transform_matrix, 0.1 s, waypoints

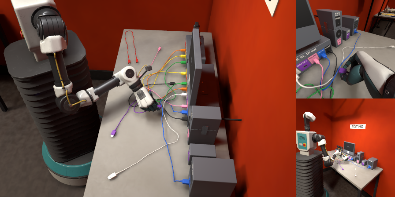R 375 -462 54, 54 -13 -83, -24 -97 0, 7, tips 15 30 124, 16 59 125, 7 44 69, -10 40 61, -21 40 55. Base. Camera -82 -1243 1089, 31 60 -73, 89 -46 0
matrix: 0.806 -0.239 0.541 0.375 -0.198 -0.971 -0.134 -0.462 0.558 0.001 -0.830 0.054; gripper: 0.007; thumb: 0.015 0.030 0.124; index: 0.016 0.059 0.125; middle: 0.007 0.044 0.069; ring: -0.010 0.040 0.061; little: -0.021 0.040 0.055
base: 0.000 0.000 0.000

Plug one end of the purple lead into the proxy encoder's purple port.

matrix: 0.756 -0.418 0.504 0.440 -0.346 -0.909 -0.234 -0.440 0.556 0.003 -0.831 0.056; gripper: 0.000; thumb: 0.016 0.036 0.122; index: 0.017 0.053 0.123; middle: 0.007 0.044 0.065; ring: -0.010 0.040 0.058; little: -0.021 0.041 0.052
